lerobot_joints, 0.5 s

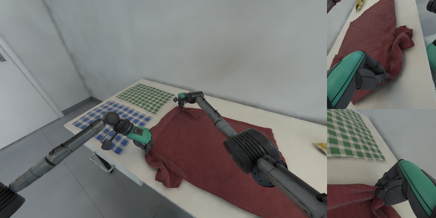R joints 66 5 -33 36 29 -37 1, 775 -120 822, 25 6 -97, 94 22 25, 0, tips 14 35 123, 21 47 125, 3 47 125, -12 47 122, -28 49 109. L joints 40 42 -43 106 83 -74 -51, 427 85 819, -1 -5 -100, 4 100 -5, 0, tips 13 -51 122, 22 -50 125, 3 -53 127, -12 -47 122, -27 -49 109. Torso joints 234. Base. Head 0 32. Camera 150 0 1295, 77 0 -63, 0 -100 0
{"right_j1.pos": 65.8, "right_j2.pos": 5.5, "right_j3.pos": -32.7, "right_j4.pos": 36.2, "right_j5.pos": 29.1, "right_j6.pos": -37.0, "right_j7.pos": 1.0, "right_grip.pos": 0, "right_thumb_x.pos": 14.3, "right_thumb_y.pos": 34.6, "right_thumb_z.pos": 123.4, "right_index_x.pos": 20.9, "right_index_y.pos": 47.0, "right_index_z.pos": 124.6, "right_middle_x.pos": 3.5, "right_middle_y.pos": 46.5, "right_middle_z.pos": 125.3, "right_ring_x.pos": -12.3, "right_ring_y.pos": 47.3, "right_ring_z.pos": 121.9, "right_little_x.pos": -27.9, "right_little_y.pos": 49.5, "right_little_z.pos": 109.2, "left_j1.pos": 40.1, "left_j2.pos": 41.9, "left_j3.pos": -42.6, "left_j4.pos": 105.5, "left_j5.pos": 82.9, "left_j6.pos": -74.4, "left_j7.pos": -51.1, "left_grip.pos": 0, "left_thumb_x.pos": 13.4, "left_thumb_y.pos": -50.6, "left_thumb_z.pos": 121.9, "left_index_x.pos": 22.3, "left_index_y.pos": -49.7, "left_index_z.pos": 124.7, "left_middle_x.pos": 3.3, "left_middle_y.pos": -52.7, "left_middle_z.pos": 127.1, "left_ring_x.pos": -12.4, "left_ring_y.pos": -46.9, "left_ring_z.pos": 121.9, "left_little_x.pos": -27.2, "left_little_y.pos": -49.2, "left_little_z.pos": 109.2, "t1.pos": 233.6, "forward.pos": 0.0, "left.pos": 0.0, "turn_left.pos": 0.0, "pan.pos": 0.0, "tilt.pos": 31.5}

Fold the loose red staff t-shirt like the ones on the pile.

{"right_j1.pos": 66.2, "right_j2.pos": 4.9, "right_j3.pos": -32.7, "right_j4.pos": 34.1, "right_j5.pos": 29.5, "right_j6.pos": -35.7, "right_j7.pos": 0.2, "right_grip.pos": 0, "right_thumb_x.pos": 19.3, "right_thumb_y.pos": 65.6, "right_thumb_z.pos": 109.4, "right_index_x.pos": 18.6, "right_index_y.pos": 28.5, "right_index_z.pos": 115.4, "right_middle_x.pos": 5.2, "right_middle_y.pos": 37.4, "right_middle_z.pos": 120.2, "right_ring_x.pos": -12.2, "right_ring_y.pos": 47.5, "right_ring_z.pos": 121.9, "right_little_x.pos": -27.8, "right_little_y.pos": 50.2, "right_little_z.pos": 109.2, "left_j1.pos": 40.1, "left_j2.pos": 41.5, "left_j3.pos": -43.0, "left_j4.pos": 104.7, "left_j5.pos": 82.7, "left_j6.pos": -74.5, "left_j7.pos": -52.0, "left_grip.pos": 0, "left_thumb_x.pos": 19.3, "left_thumb_y.pos": -76.6, "left_thumb_z.pos": 106.9, "left_index_x.pos": 19.2, "left_index_y.pos": -33.9, "left_index_z.pos": 116.7, "left_middle_x.pos": 4.9, "left_middle_y.pos": -39.4, "left_middle_z.pos": 120.1, "left_ring_x.pos": -12.3, "left_ring_y.pos": -47.4, "left_ring_z.pos": 121.8, "left_little_x.pos": -27.1, "left_little_y.pos": -49.2, "left_little_z.pos": 109.2, "t1.pos": 233.6, "forward.pos": 0.1, "left.pos": 0.2, "turn_left.pos": 0.0, "pan.pos": 0.0, "tilt.pos": 31.6}
